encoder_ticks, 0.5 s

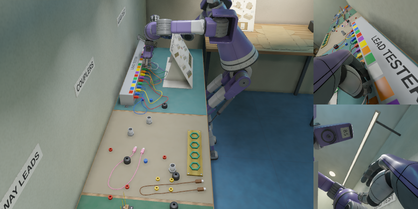R joints 53 22 0 69 151 -99 -76, 460 -169 264, -14 99 3, -3 -4 100, 22, tips 15 28 124, 24 66 125, 6 65 125, -10 40 66. L joints 116 5 -119 77 84 -97 165, 512 70 52, 4 0 -100, 3 -100 0, 7, tips 13 -34 125, 24 -56 125, 7 -57 125, -10 -43 56. Torso joints 429. Base. Camera 266 1704 966, 8 -79 -60, -99 -10 -1
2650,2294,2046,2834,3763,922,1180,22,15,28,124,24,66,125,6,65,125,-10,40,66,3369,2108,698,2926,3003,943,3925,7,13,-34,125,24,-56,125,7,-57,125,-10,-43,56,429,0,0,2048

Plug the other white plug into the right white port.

2651,2294,2045,2830,3763,921,1179,23,15,28,124,24,66,125,6,66,125,-10,40,67,3364,2097,703,2879,3015,933,3870,0,18,-58,116,22,-45,121,6,-46,120,-10,-43,56,429,0,0,2048
